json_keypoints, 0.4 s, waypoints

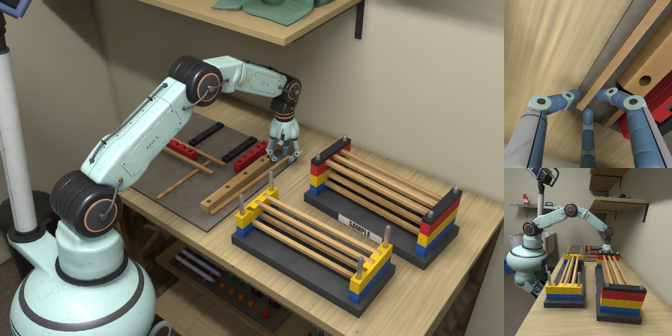R 617 -30 25, 0 0 -100, -5 100 0, 28, tips 0 -22 146, 19 11 146, -19 11 146. Base. Camera -426 -884 1033, 57 55 -61, 67 -74 -4
{"arm": {"points": [616.8, -30.6, 144.6, 618.1, -54.1, 24.5, 615.7, -6.1, 24.8], "thumb": [0.0, -21.7, 146.5], "index": [19.3, 11.1, 146.2], "middle": [-19.1, 11.2, 146.5]}, "base": [0.0, 0.0, 0.000]}

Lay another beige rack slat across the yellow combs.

{"arm": {"points": [617.5, -63.9, 145.6, 618.9, -87.7, 25.5, 616.5, -39.3, 25.7], "thumb": [0.0, -22.4, 146.5], "index": [19.4, 11.0, 146.2], "middle": [-19.2, 11.2, 146.4]}, "base": [-0.1, 0.0, 0.000]}
